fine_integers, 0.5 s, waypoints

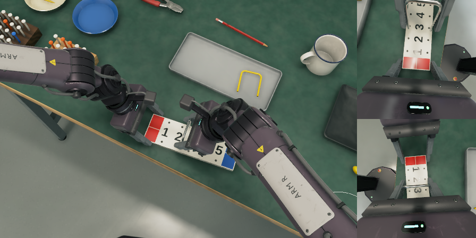R 493 135 900, -15 48 -87, 95 31 0, 59. L 467 217 859, 16 -47 -87, -95 -31 0, 74. Camera 265 -6 1700, 29 20 -94, 61 -80 1
49259,13515,90004,-15839,-21724,-4258,5884,46697,21733,85860,22418,-16335,6012,7437

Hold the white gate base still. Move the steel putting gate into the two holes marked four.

50922,8418,89004,-15831,-21738,-4244,4884,46696,21618,85766,22396,-16312,6028,6459
